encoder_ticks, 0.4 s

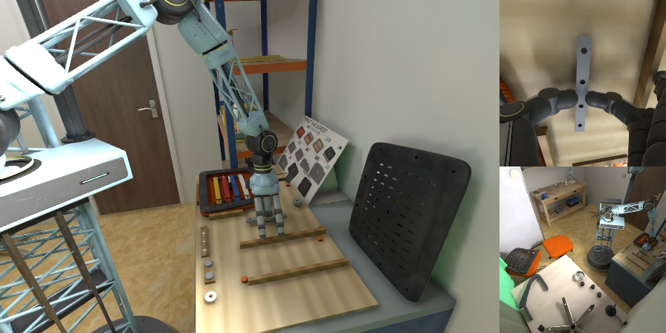R joints -72 57 -7 101 -5 25 116, 348 576 35, 11 -10 -99, 72 -67 15, 9, tips 0 -19 158, 30 105 171, 0 13 160, -30 110 169. Torso joints 688. Base. Camera 798 -8 588, -60 68 -43, 77 64 -5
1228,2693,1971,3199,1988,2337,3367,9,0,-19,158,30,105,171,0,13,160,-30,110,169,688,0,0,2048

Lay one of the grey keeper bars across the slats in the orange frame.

1187,2645,1977,3242,2005,2340,3385,0,0,-16,157,30,100,174,0,8,158,-30,109,169,688,0,0,2048
